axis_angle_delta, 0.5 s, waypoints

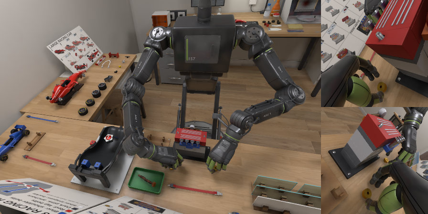R 558 -87 34, 4 13 -99, -35 93 11, 31, tips 15 24 124, 23 70 125, 6 70 125, -10 40 66, -21 39 60. L 533 98 34, 14 0 -99, -78 61 -11, 31, tips 15 -24 124, 24 -70 125, 6 -70 125, -10 -40 66, -21 -39 59. Base. Camera 950 29 751, -70 -23 -68, -22 97 -10

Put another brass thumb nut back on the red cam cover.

right position: 0.0 0.0 -1.8; gripper: 3.1; thumb: 0.0 0.1 0.0; index: 0.0 -0.1 0.0; middle: 0.0 0.0 0.0; ring: -0.1 0.0 0.0; little: 0.0 0.1 0.0
left position: -0.1 -0.1 -1.8; rotation: -0.67 0.62 0.40 0.1; gripper: 3.1; thumb: 0.0 0.0 -0.1; index: 0.0 0.0 0.0; middle: 0.0 0.0 0.0; ring: 0.0 0.0 0.0; little: 0.0 0.0 0.0
base: 0.0 0.0 0.0
